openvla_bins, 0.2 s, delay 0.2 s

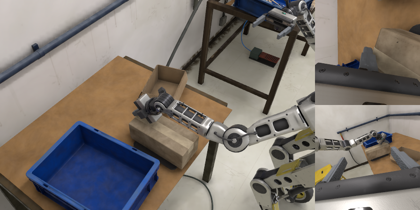R 450 -308 1297, -75 55 -37, -65 -53 55, 110. L -91 33 1336, -56 19 81, 59 78 22, 0. Camera 1130, -1 -68 -73

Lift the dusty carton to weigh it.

128 128 128 128 128 128 255 140 133 121 128 128 129 0
